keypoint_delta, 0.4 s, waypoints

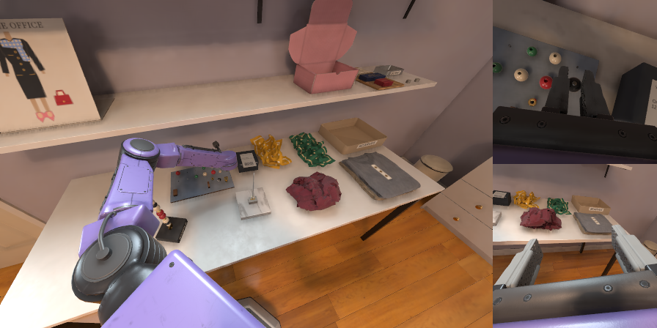R 530 384 -117, 3 12 99, 92 -38 2, 94. L -147 634 658, -32 67 67, 90 0 43, 20. Head 34 45. Camera 1544, 0 71 71, 100 0 0

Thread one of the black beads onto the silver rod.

R500500500501500500501500500 L527445400495500496529500515
